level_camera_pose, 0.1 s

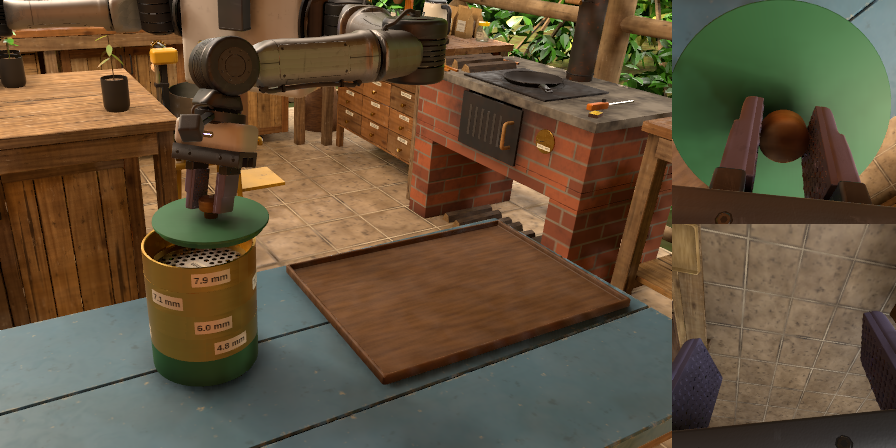R -699 328 1147, 0 100 -2, -76 2 65, 94. L -152 337 763, -10 95 -29, -95 0 32, 29. Base. Camera 589, 2 43 90, 100 -4 0
R325582537500600498424502565094 L462584441490595471405500532029 B500500500

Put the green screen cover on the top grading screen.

L457588442490595471405500532000
